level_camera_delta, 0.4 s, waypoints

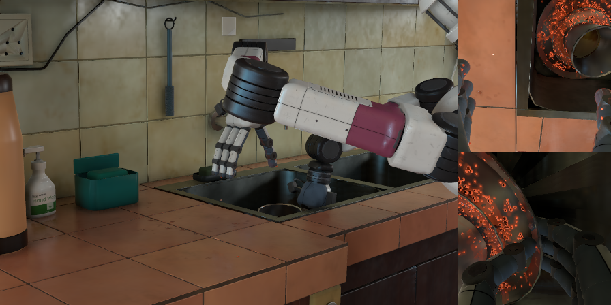R 202 551 1819, -14 99 -6, 72 15 68, 0, tips 0 -7 144, 23 4 146, 0 9 146, -23 6 146. L 45 325 1629, 0 100 0, 73 0 68, 126, tips 0 76 145, 23 -74 147, 0 -74 147, -23 -74 147. Camera 590, 0 18 98, 100 -1 0

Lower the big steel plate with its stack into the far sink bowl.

R499500498500500500500t500508497i500492496m500488494r500495498 L500500500t500499500i500500500m500500500r500500500
